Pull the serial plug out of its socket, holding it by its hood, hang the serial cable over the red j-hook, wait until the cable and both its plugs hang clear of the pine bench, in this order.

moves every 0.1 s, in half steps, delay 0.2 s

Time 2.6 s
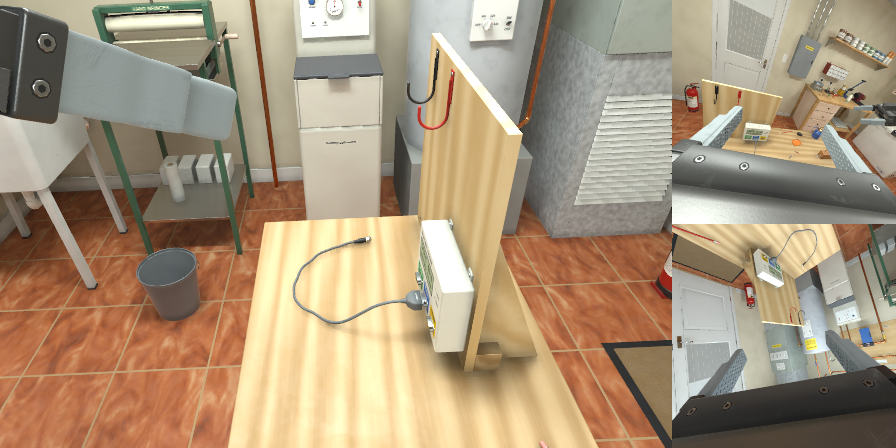C536 R478519301543551574413501550110e436518198 L426503404595517475477487404110e330501475

hold
R507502505502502502500
R518508512505504507496
R537516521508506515500
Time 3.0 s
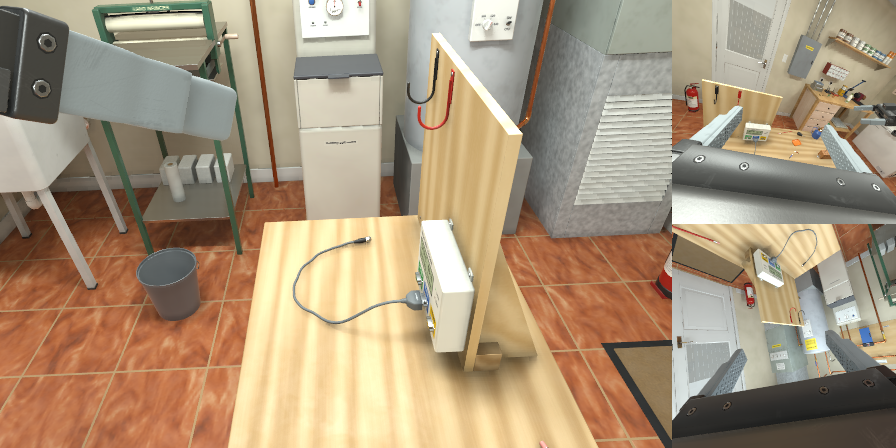C536 R478519302543551575413500550110e436518198 L426503404595517475477487404110e330501475

R555526533513510520497
R571536545514514526500
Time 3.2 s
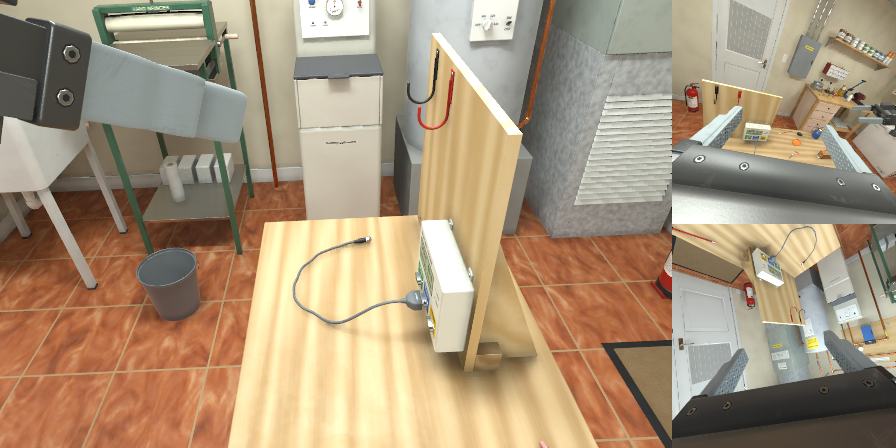C536 R481520303542550575414495552106e439518199 L426503404595517475477487404110e330501475

R578546556514516530496
R580556564513516533500
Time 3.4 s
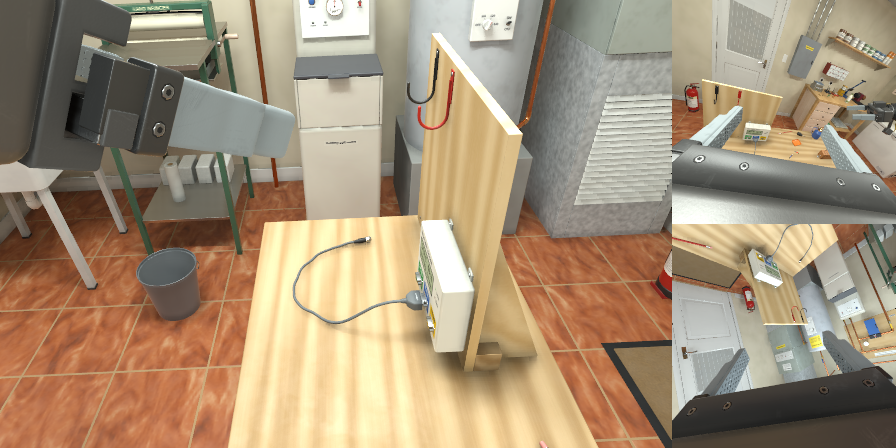C536 R487524307542550576418486555103e446520202 L426503404595517475477487404110e330501475

R576562570508516531497
R569568575504516532500e631588611
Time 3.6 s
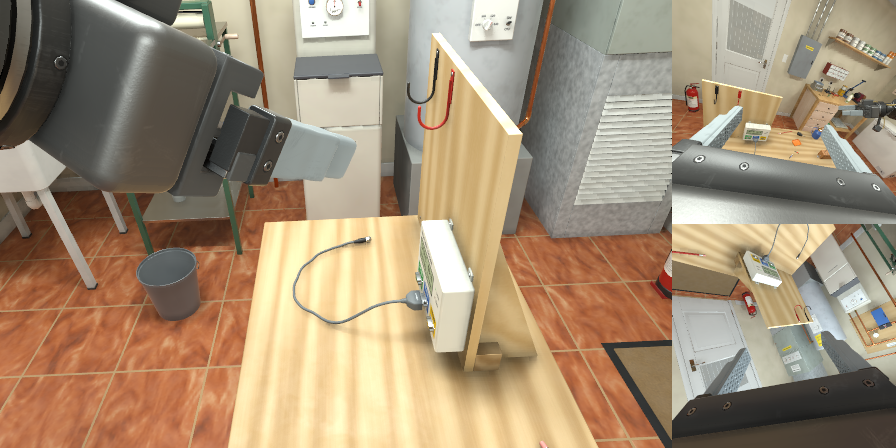C536 R495529313540551576423474558099e455523208 L426503404595517475477487404110e330501475

R560574580500514530497e615578615
R552580582496514529500e587550605
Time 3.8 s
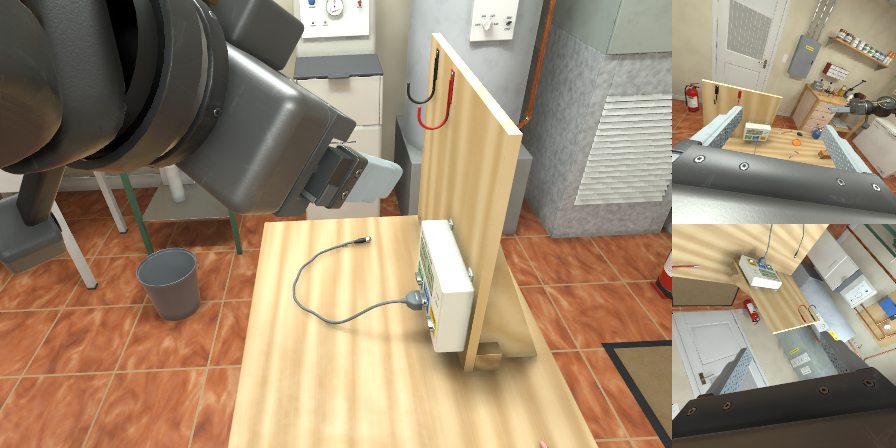C536 R502535320538554575429465561096e468531217 L426503404595517475477487404110e330501475

R542582583491514525496e568524593
R534584582489514524500e557508589
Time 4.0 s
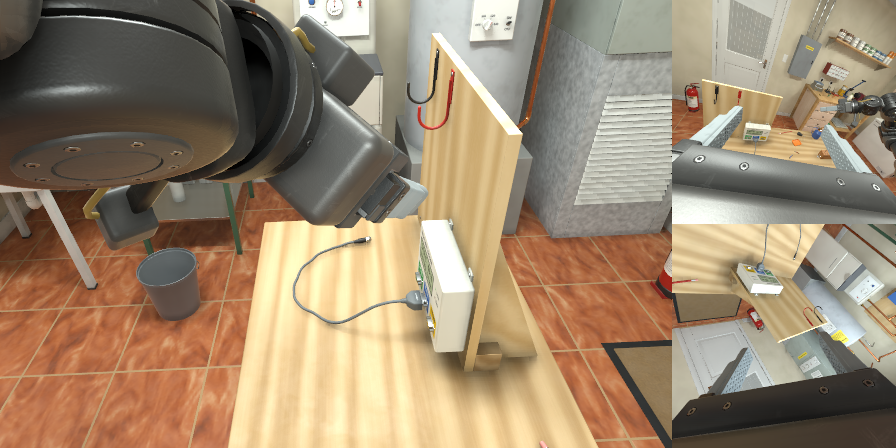C536 R508543327535558574435458564093e477536227 L426503404595517475477487404110e331501475

R528586583487512522497e548500584
R526590581485512520500e545496589
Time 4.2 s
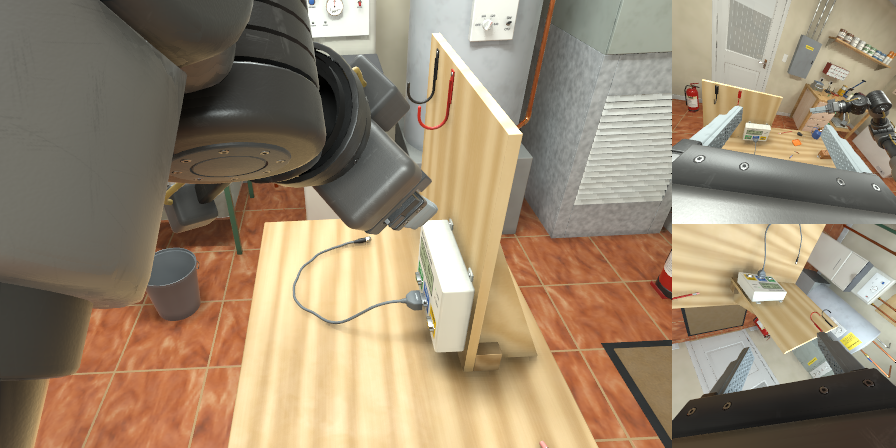C536 R511551335533563570442455568089e483538236 L426503404595517475477487404110e331501475

R521594580482514519496e541486589
R517596576480514517500e537482592
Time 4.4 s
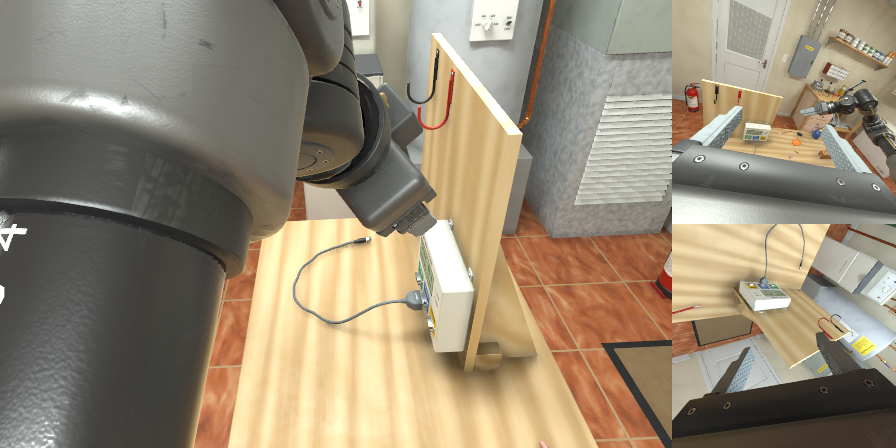C536 R514560343530569566448454572086e487537244 L426503404595517475477487404110e331501475

R510594573478512513496e531478595 Le500502502
R506598570475512512500e527482603 Le500500502
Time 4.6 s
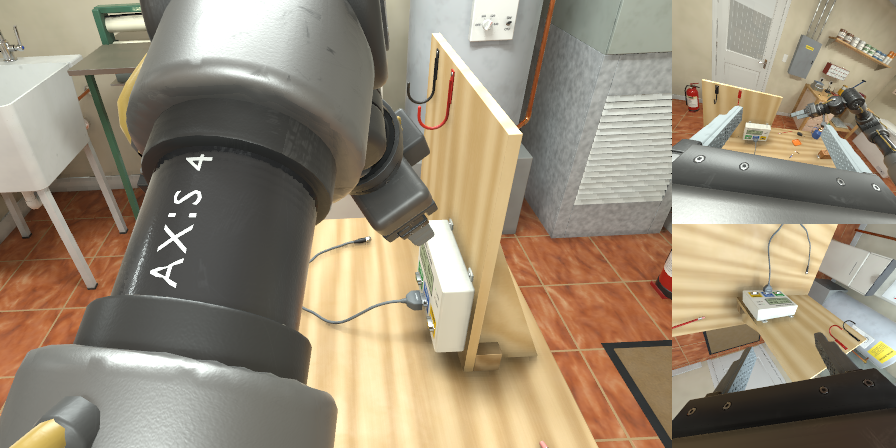C536 R516569351529575560454456577082e491536253 L426503404595517475477487404110e330502475

R504602568475514510496e524488612
R503604564475516508500e518496617
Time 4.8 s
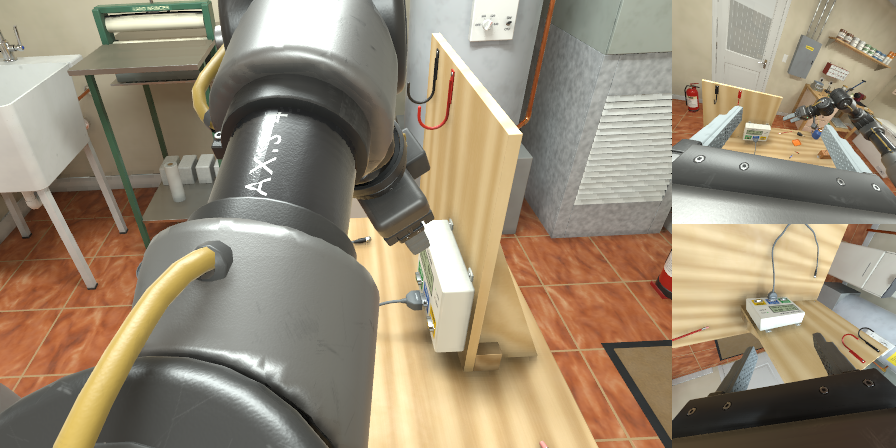C536 R517579358527581553459460582078e494534263 L426503404595517475477487404110e331501475

R502606560473516506495e511496620 Le498500500
R504608556472518504500e504508627
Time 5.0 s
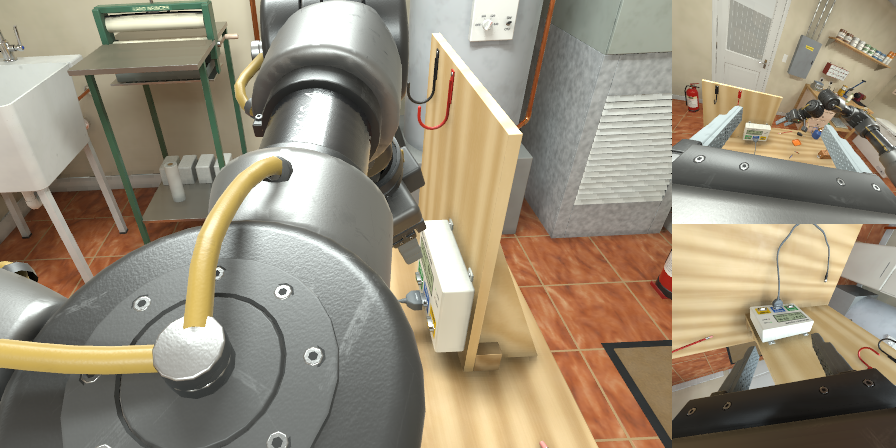C536 R517589364527586544464466587074e496534274 L426503404595517475477487404110e331501475

R503606552472520500494e494524630
R503610550471522498500e485526635
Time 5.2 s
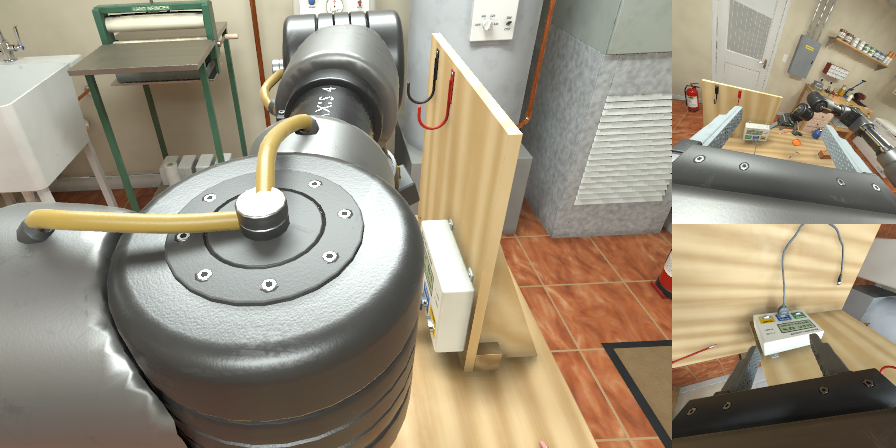C536 R518599370527590534470474592069e496534286 L426503404595517475477487404110e330501475

R507610550473522494495e473524641
R515604548477524491500e464532634
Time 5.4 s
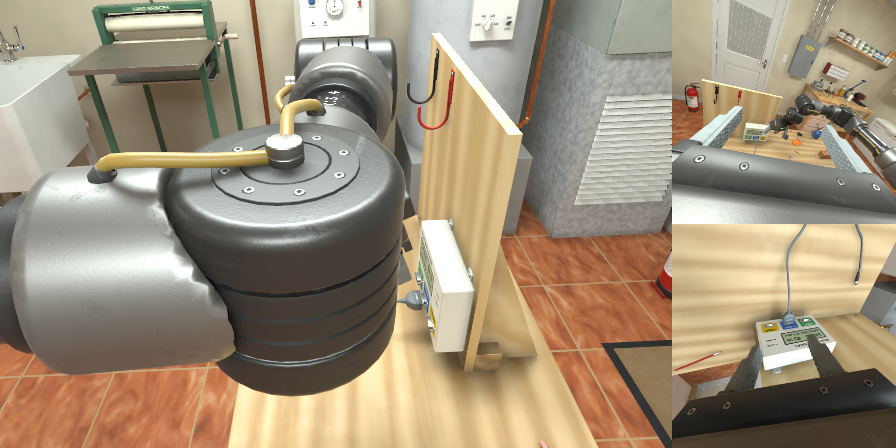C536 R518610374529593524476483596063e495537298 L426503404595517475477487404110e331501475

R519592548480526487497
R516574540486524488500
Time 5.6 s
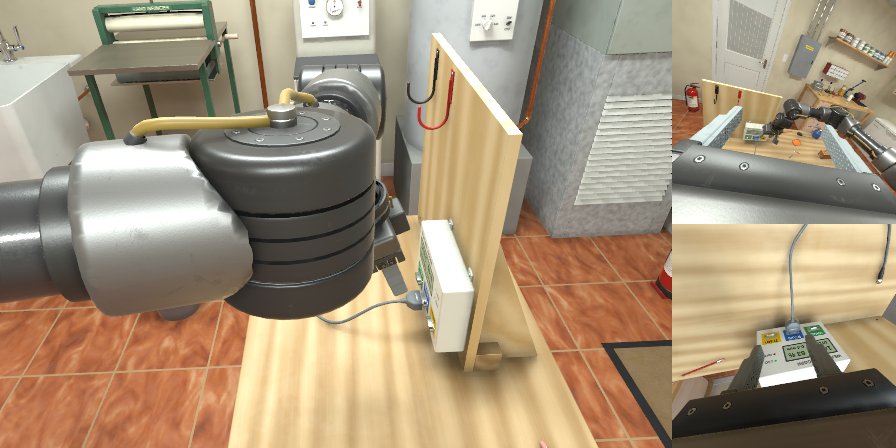C536 R520621379533594513483492598058e492540312 L426503404595517475477487404110e330501475

R512556531490518489500
R509530519497512492500
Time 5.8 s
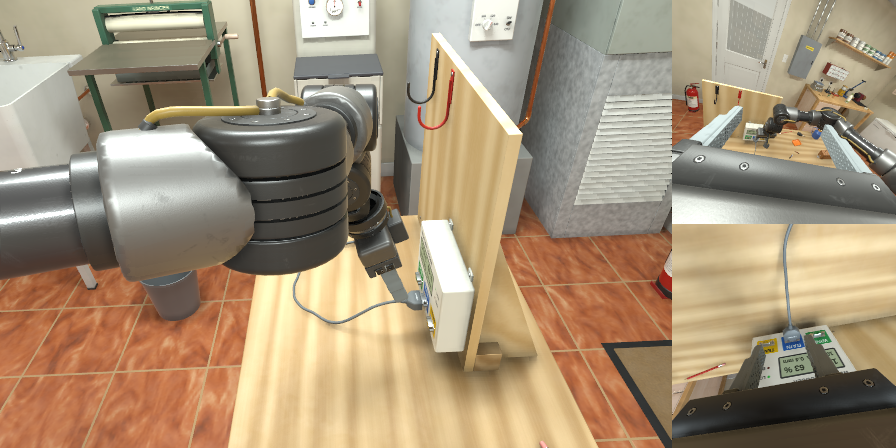C536 R521629383537593505491498600055e488544323 L426503404595517475477487404110e330501475

R505512509
hold
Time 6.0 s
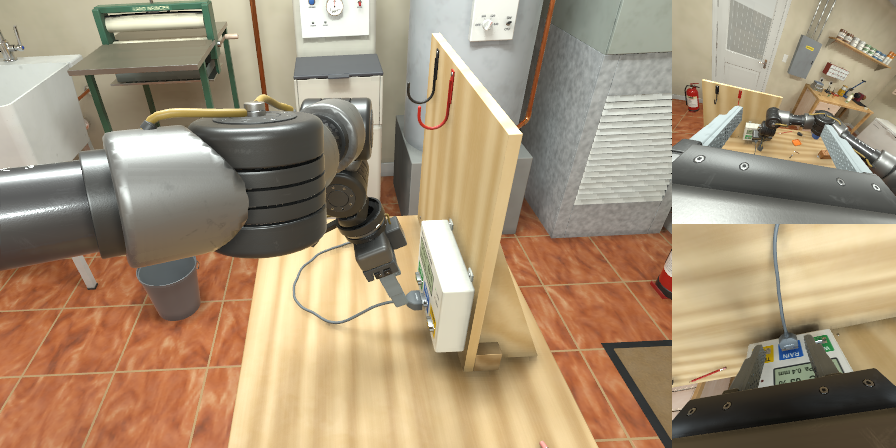C536 R522632385540592502496500600055e485547329 L426503404595517475477487404110e330501475

hold
hold
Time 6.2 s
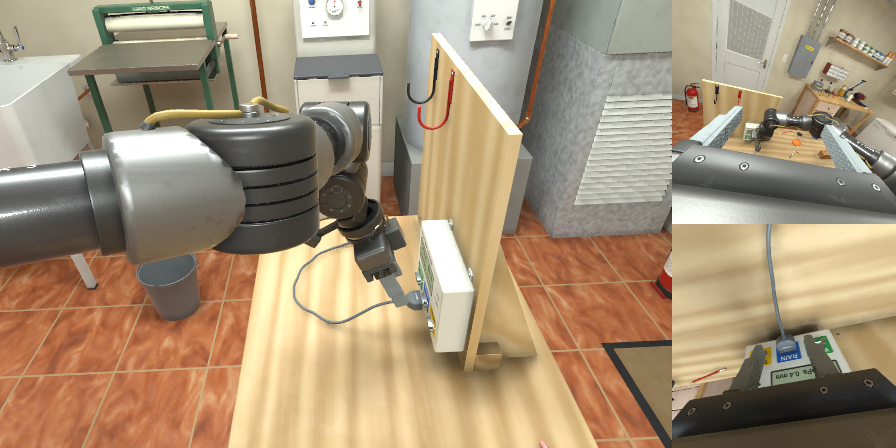C536 R523633386540591502497500600055e485547329 L426503404595517475477487404110e330501475

R508512501500500498497
R518524501500500498495
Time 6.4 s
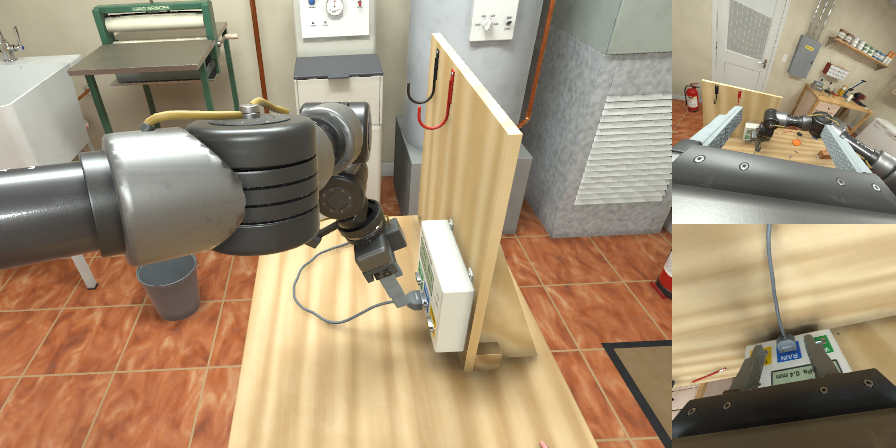C536 R523633386540591502497500600055e485547329 L426503404595517475477487404110e330501475

R526534500
R531536502500500500497
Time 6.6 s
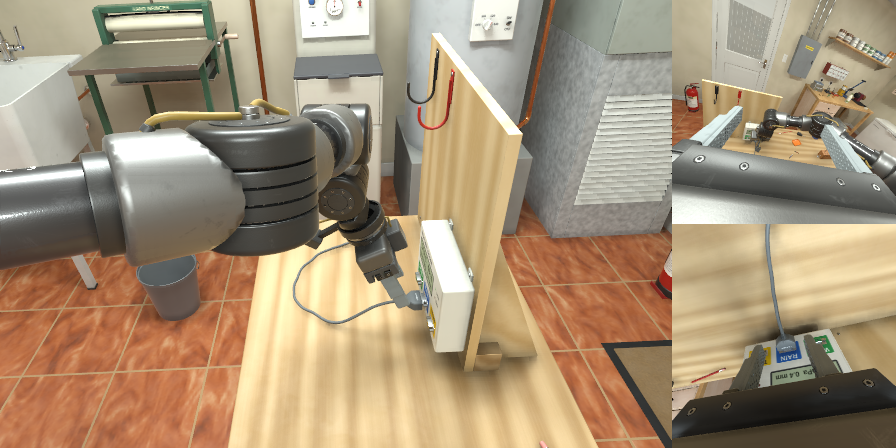C536 R524635386541591501497500600051e484549330 L426503404595517475477487404110e330501475

R529536502
R524530501
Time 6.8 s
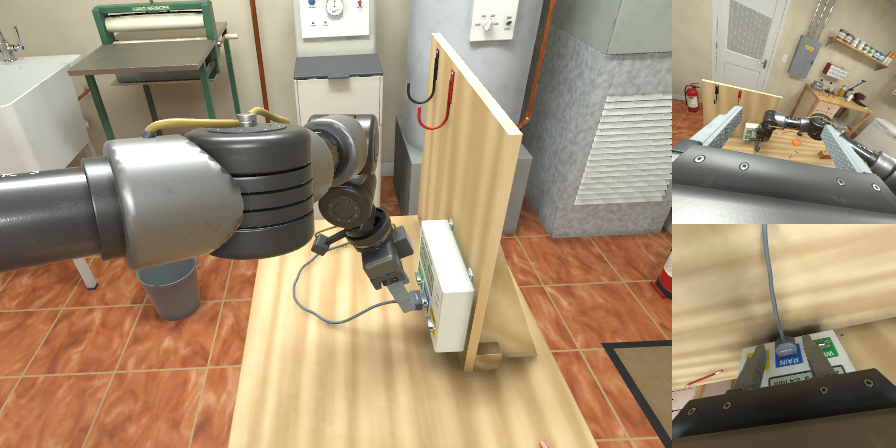C536 R527638386541591501497500600048e483551331 L426503404595517475477487404110e330501475

R516516502
hold
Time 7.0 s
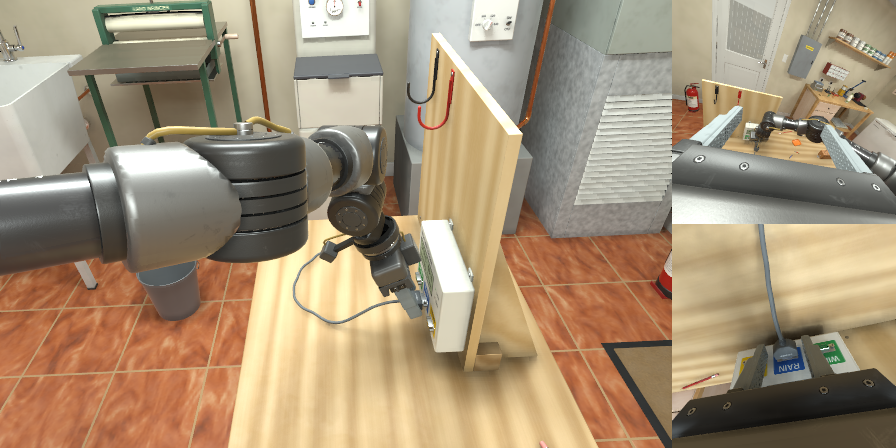C536 R530641386541591501497500600048e481553333 L426503404595517475477487404110e330501475

hold
R500500498500500500460
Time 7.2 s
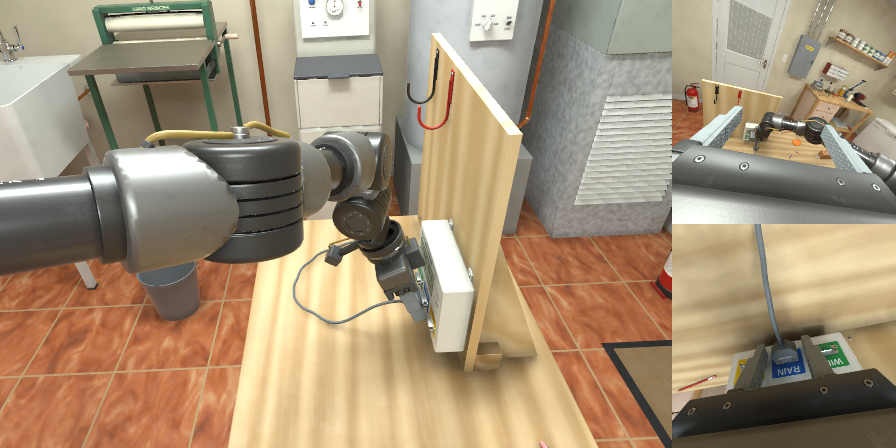C536 R531642386541591501497500600048e480554334 L426503404595517475477487404110e330501475

R500500498500500500460
R500500500500500500460
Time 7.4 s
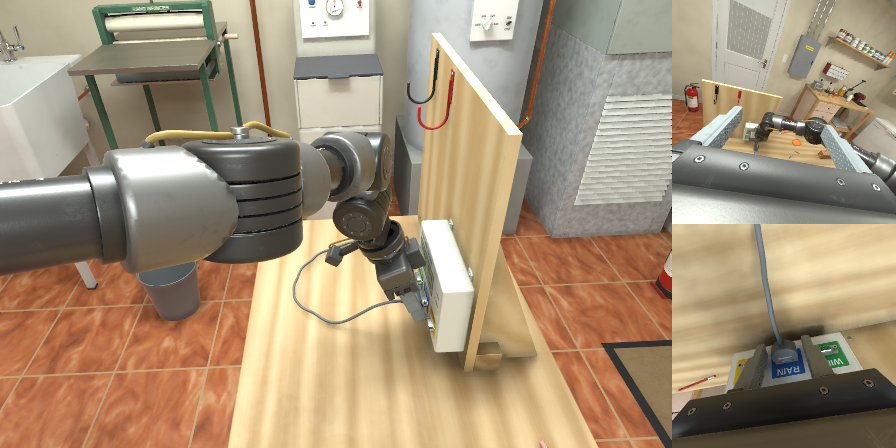C536 R531642386541591501497500600044e480554334 L426503404595517475477487404110e330501475

R500500500498500500468
hold
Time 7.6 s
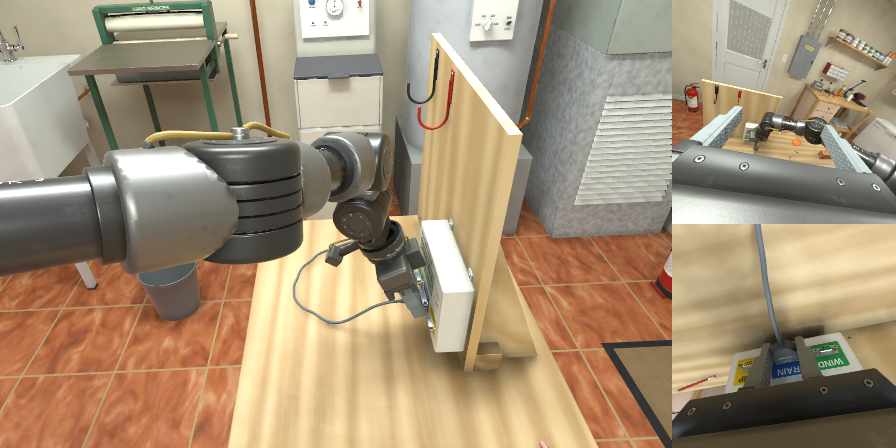C536 R531642386541591501497500600031e481554334 L426503404595517475477487404110e330501475

hold
hold
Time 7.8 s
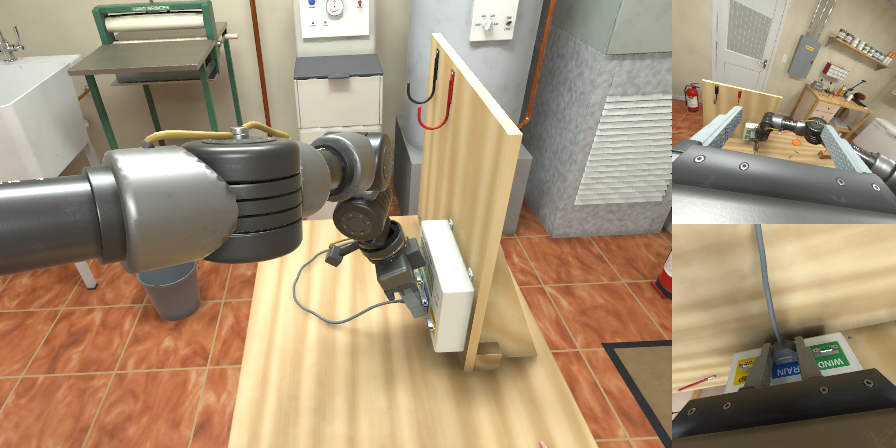C536 R531642386541591501497501600031e480554335 L426503404595517475477487404110e330501475

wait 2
R494500499
R488500500
R478500499
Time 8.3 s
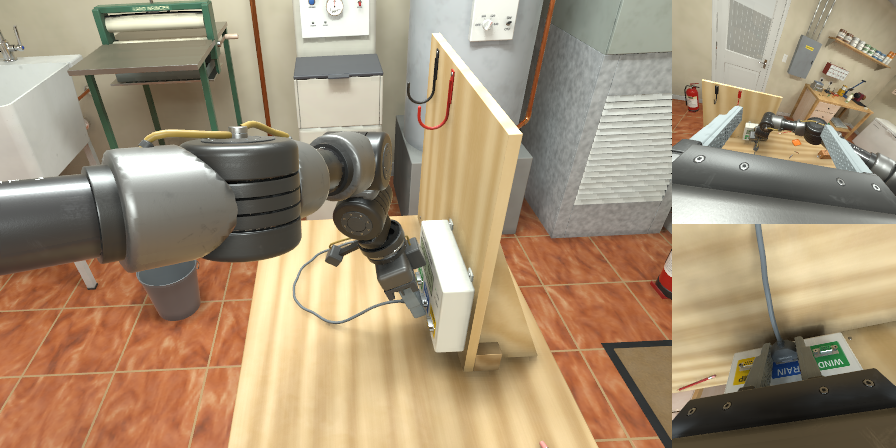C536 R531642386541591501497501600031e480554334 L426503404595517475477487404110e330501475

R467500499
R453500496
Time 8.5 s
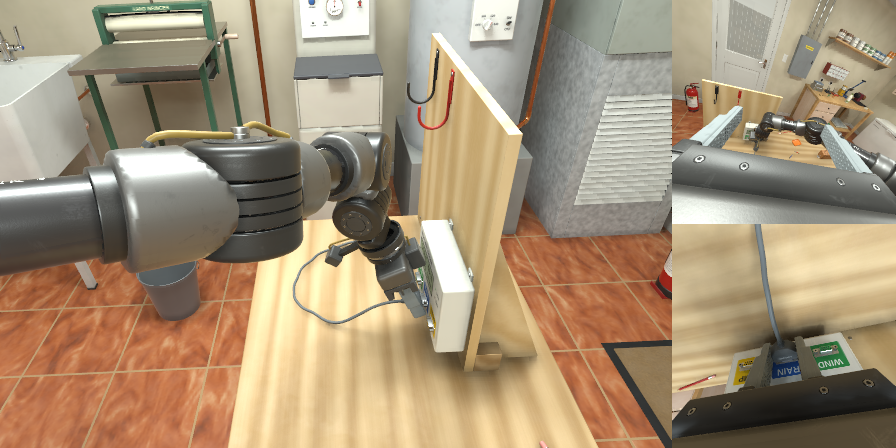C536 R531642386542591501497501600031e481554334 L427503404595517475477487404110e330501475

R451500497
R473498498500500500500
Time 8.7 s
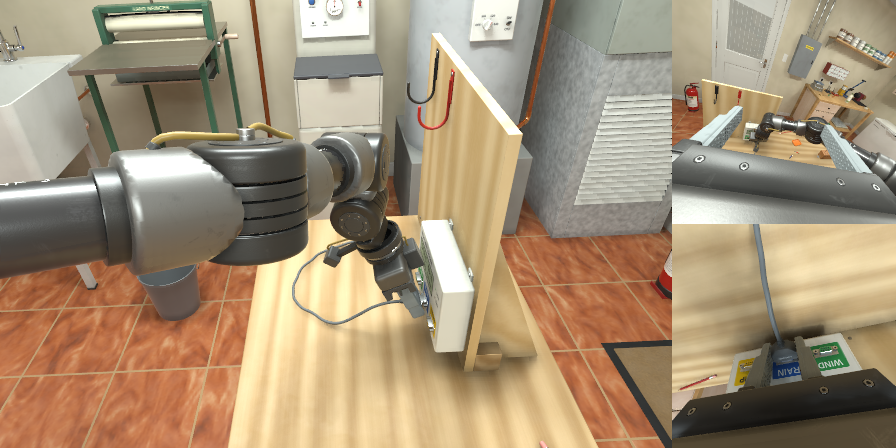C536 R528643386541591501497501600031e482554332 L427503404595517475477487404110e331501475

R490502499
hold
